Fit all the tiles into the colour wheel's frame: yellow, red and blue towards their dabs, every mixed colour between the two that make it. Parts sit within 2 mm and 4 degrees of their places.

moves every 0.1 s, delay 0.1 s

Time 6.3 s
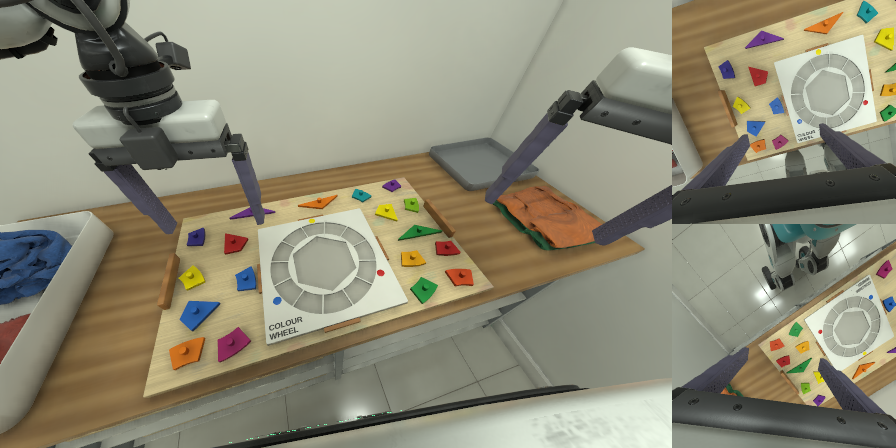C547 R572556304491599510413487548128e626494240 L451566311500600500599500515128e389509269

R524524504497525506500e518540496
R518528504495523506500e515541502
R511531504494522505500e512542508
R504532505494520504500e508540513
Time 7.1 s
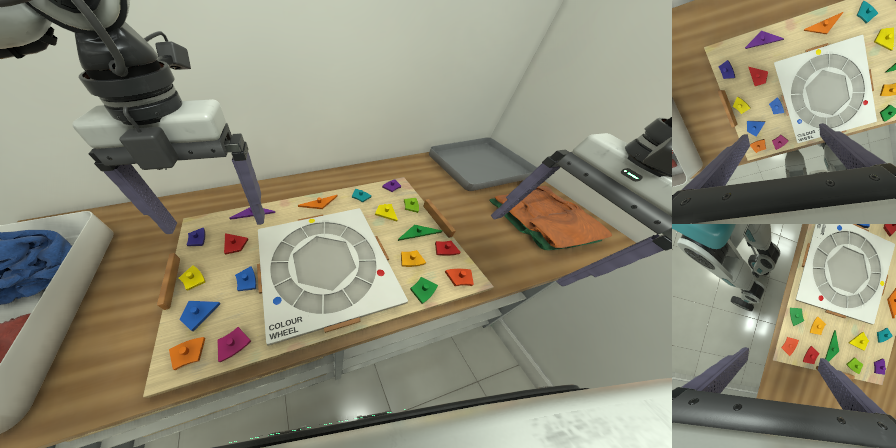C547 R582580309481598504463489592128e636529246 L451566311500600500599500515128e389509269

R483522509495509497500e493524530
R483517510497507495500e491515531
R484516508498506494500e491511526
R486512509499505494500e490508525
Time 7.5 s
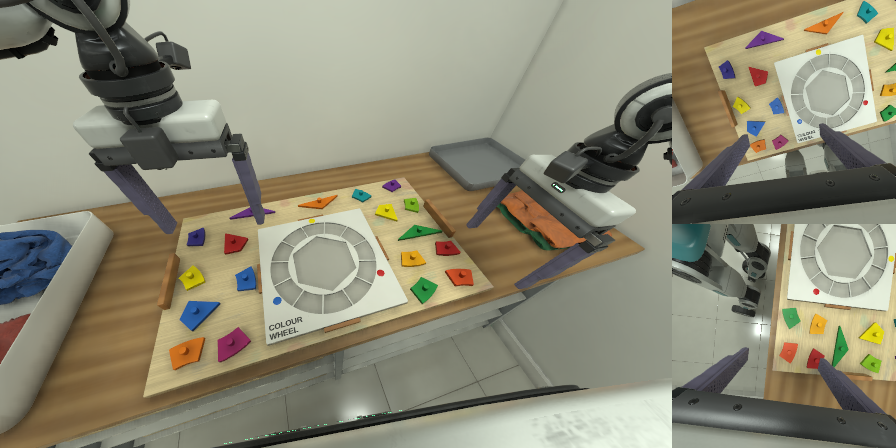C547 R574591314488599499477499597128e632540262 L451566311500600500599500515128e389509269

R488510508500504494500e491505521
R490507508501504494500e491503519
R492505506501503495500e492501516
R494503505501502496500e494499512
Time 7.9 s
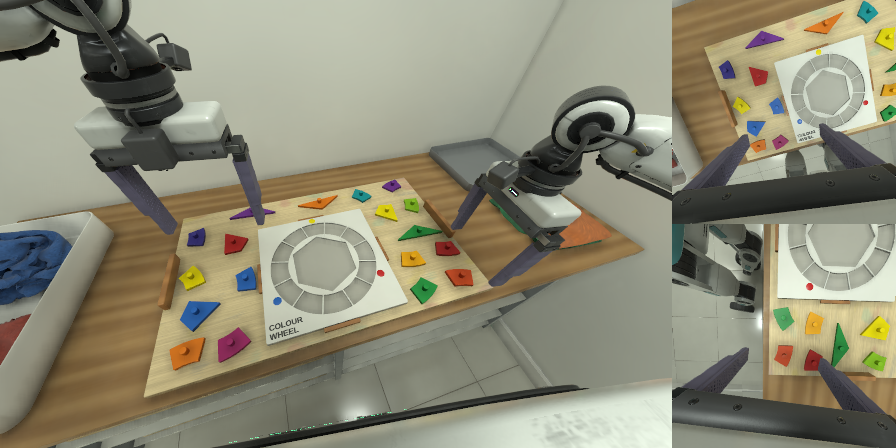C547 R569595317497600499484500599128e627542271 L451567311500600500599500515128e389510269

R497501504
R498501502500500499500
hold
hold
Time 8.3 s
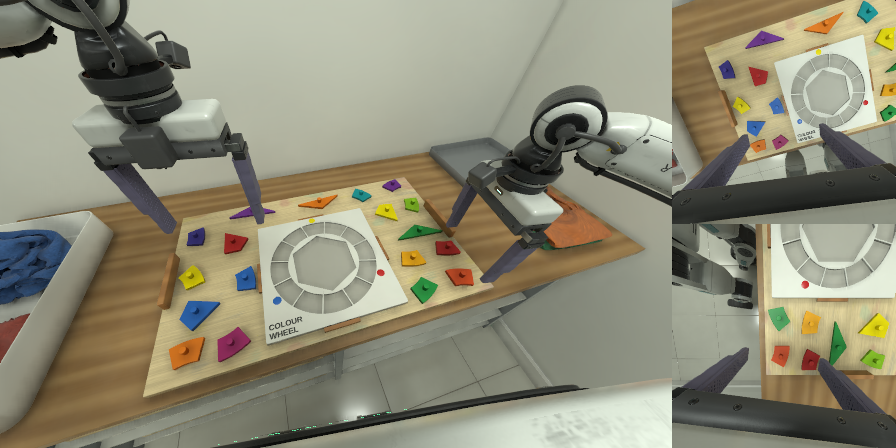C547 R567596319500600500485500599128e626542274 L451566311500600500599500515128e389509269

R501500500500501500460
R502504505500503500460
R504509512501505500460
R507519522500510500500
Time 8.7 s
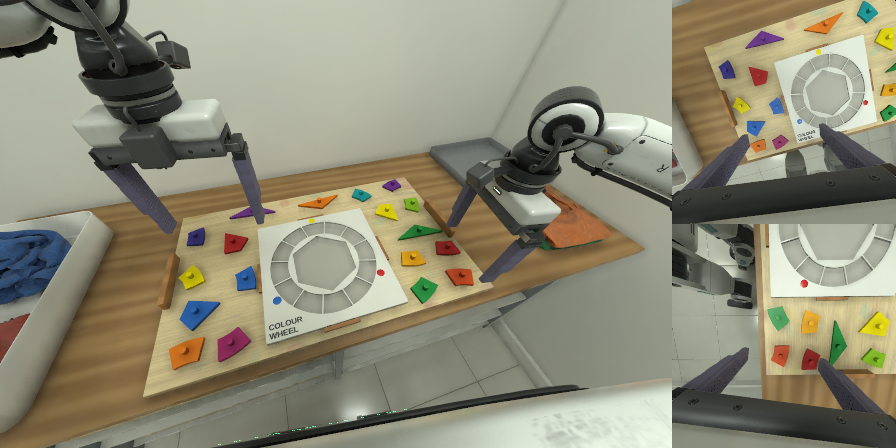C547 R568597320500600500488500599128e626542274 L451566311500600500599500515128e389509269

R510527532500515500500
R512531536501517500460
R512531535501516500460
R509523526501512500460
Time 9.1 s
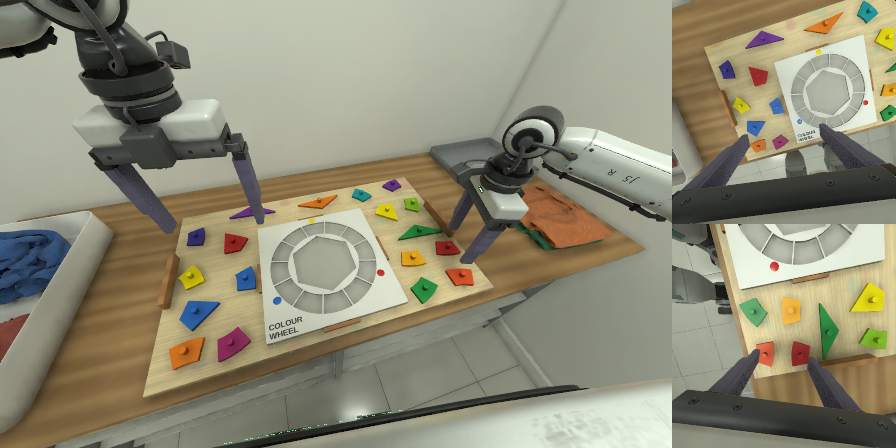C547 R572609334500600499511501599087e622547279 L451566311500600500599500515128e389509269

R505514517501508500460
R502506508501504500476
hold
hold
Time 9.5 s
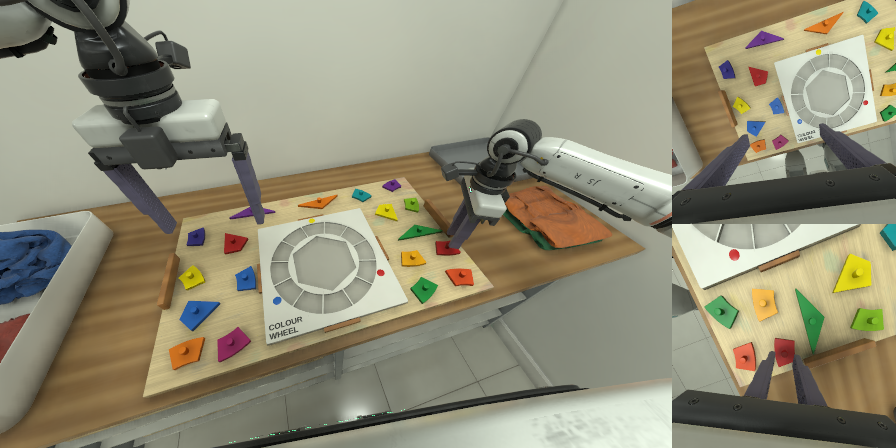C547 R574614340500600499521501598032e620549281 L451566311500600500599500515128e389509269

hold
R500506500
R500512500
R500515500
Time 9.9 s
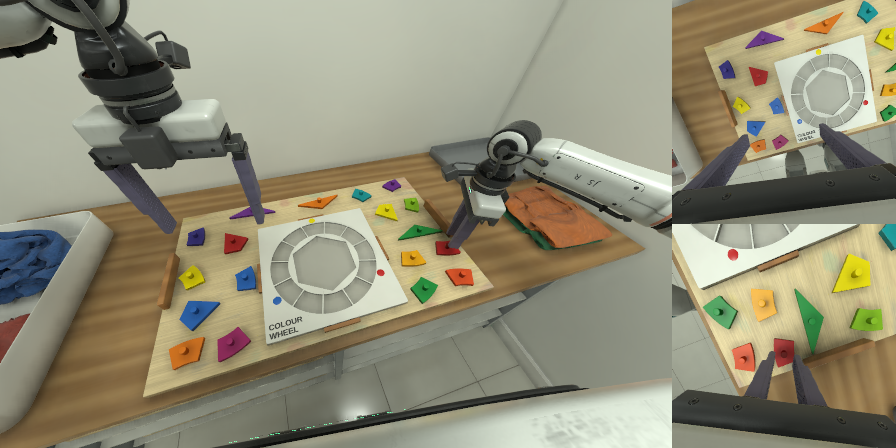C547 R574616340500600500521500598032e620549280 L451566311500600500599500515128e389509269

R499515501
R500512500
R500507500
hold
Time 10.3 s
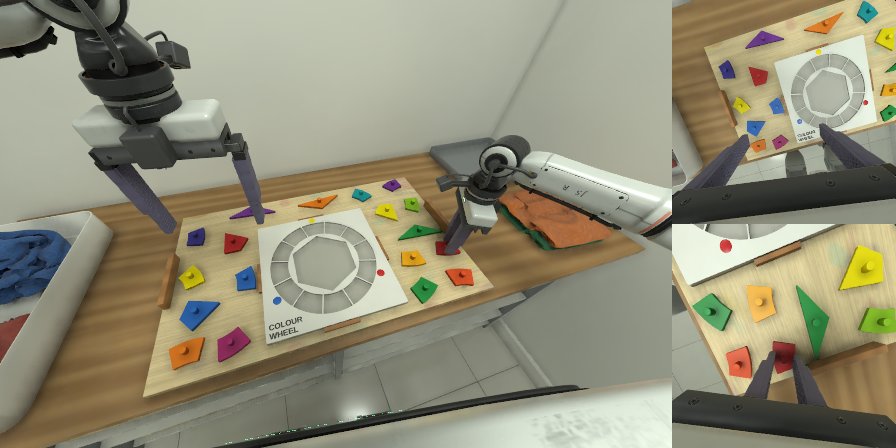C547 R574622340500600500521500598032e620551280 L451566311500600500599500515128e389509269

hold
hold
R501500500500500500468 L500500500500500500460
L500500500500500500460
R500500500 L500500500500500500460
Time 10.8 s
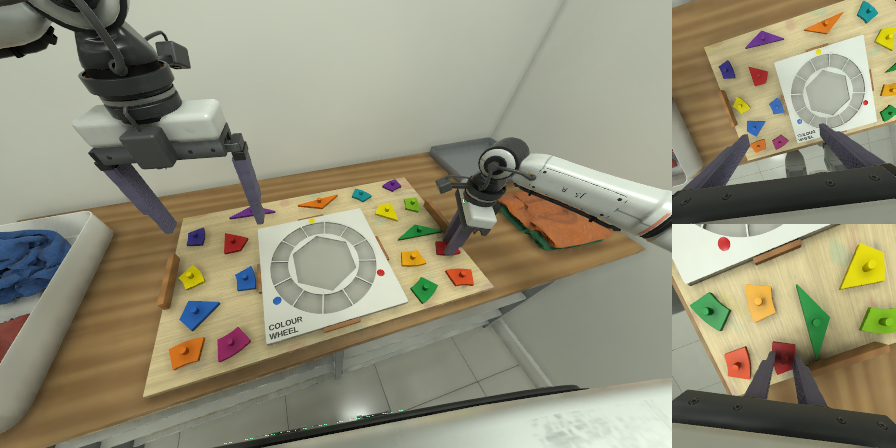C547 R574622340500600500521500598032e620551280 L451566311500600500599500515128e389509269

hold
L500500500500500500460
L500500500500500500460
L500500500500500500460
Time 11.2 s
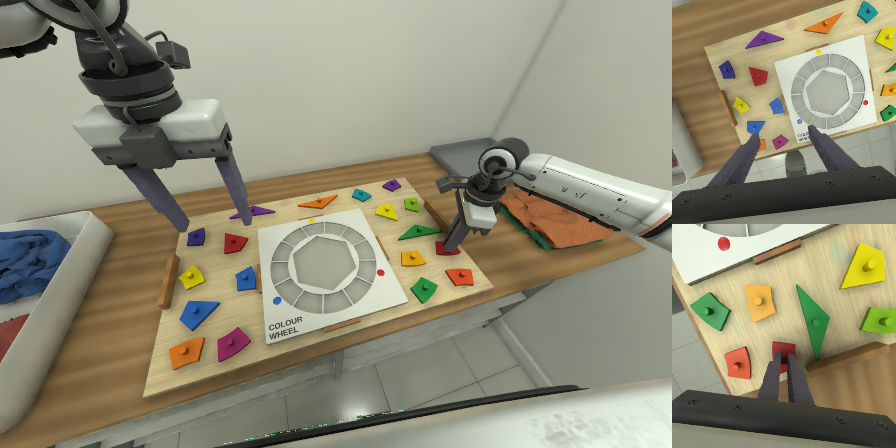C547 R574622340500600500521500598012e620551280 L451566311500600500599500515082e389509269

L500500500500500500460
L500500500500500500471
hold
hold
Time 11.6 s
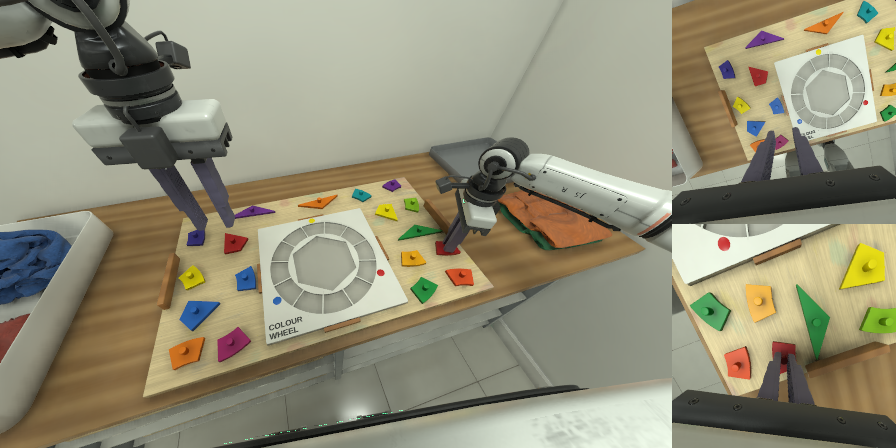C547 R574622340500600500521500598012e620551280 L451566311500600500599500515032e389509269

hold
R500497500 L499502500
R500491500 L496505501
R497484499500498500500 L490510501500499500500
R491477497500494500500 L485516502500498500500
R482477494500488499500 L480523503500497500500
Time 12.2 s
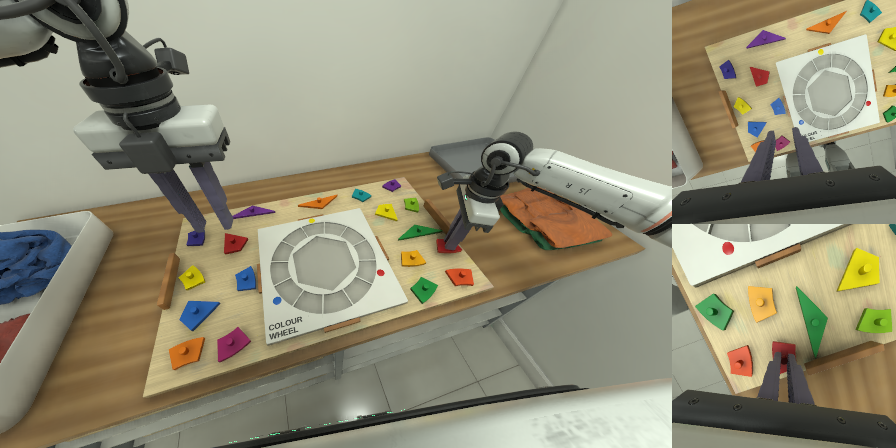C547 R573618340500600500519500598012e620550281 L448569311500600500599500516032e387511268

R470482491500480500500 L476527504500497500500
R459489487500473500500 L474529504500497500500
R451495485500469500500 L474529504500497500500e486511487
R448499483499466500500 L474529504500497500500e488511488
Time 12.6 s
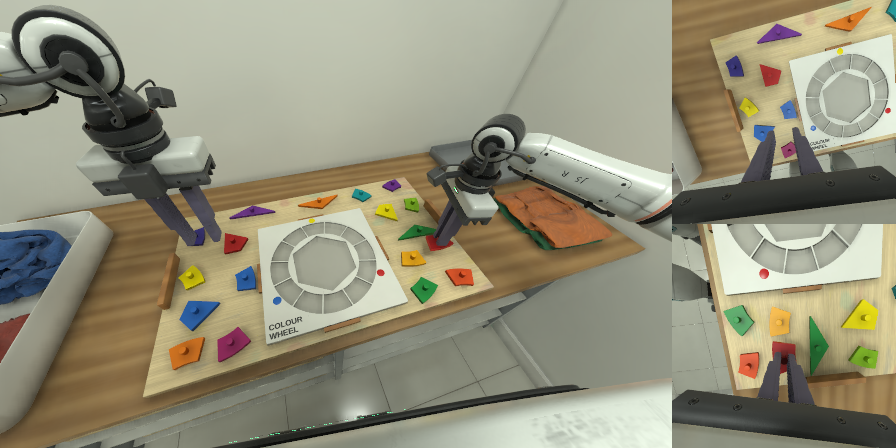C547 R558610335500600501484499599012e614550287 L437582313500600500598500521032e380518263

R447501483499465500500 L474528505500497500500
R447501484500466500500 L474529505500497500500
R448501484500466500500 L475529504501497500500
R453504485500469500500 L475530504501497501500
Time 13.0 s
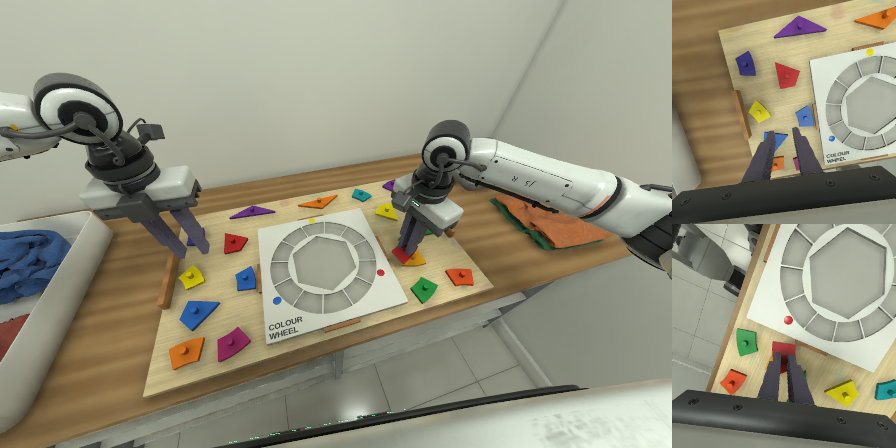C547 R535610328501600501436500577012e601552298 L426595315501600499597500525032e375525258

R461508487499475501500 L474531504500496501500
R472511491499482501500 L476531504500497500500
R484514495500489500500 L478529503501498500500
R492513498500495500500 L483523503501498500500
